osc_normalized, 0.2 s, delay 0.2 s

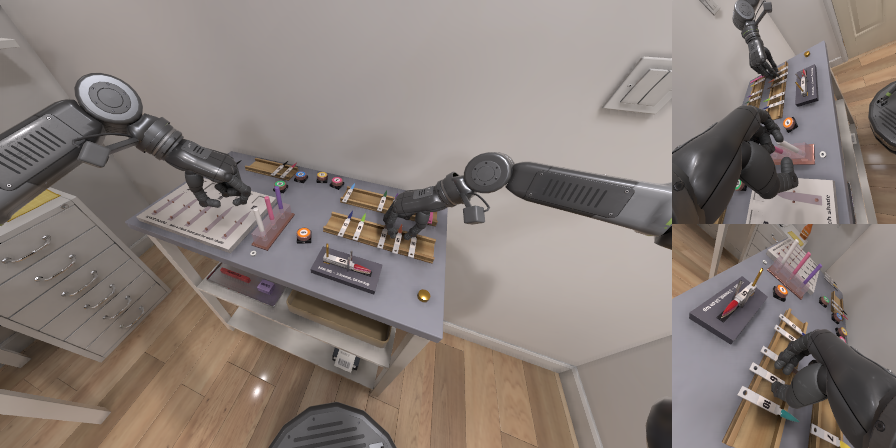R 486 -229 46, 2 3 -100, 48 88 4, 17, tips 15 31 124, 24 63 126, 7 63 125, -10 40 66, -22 39 60. L 523 154 140, 0 -5 -100, 6 100 -5, 13, tips 17 -27 106, 18 -67 107, 7 -43 74, -9 -40 66, -21 -39 59. Base. Head -8 38. Camera 141 -13 448, 70 -11 -71, -14 -99 2

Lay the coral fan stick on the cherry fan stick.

[0.001, 0.004, -0.048, 0.000, 0.000, 0.000, 0.65, 0.000, 0.000, 0.000, 0.000, 0.000, 0.000, 0.000, 0.000, 0.000, 0.000, 0.000, 0.000, 0.000, 0.000, 0.000, 0.000, 0.000, 0.000, 0.000, 0.000, 0.000, 0.73, 0.000, 0.000, 0.000, 0.000, 0.000, 0.000, 0.000, 0.000, 0.000, 0.000, 0.000, 0.000, 0.000, 0.000, 0.000, 0.000, 0.000, 0.000, 0.000, 0.000]
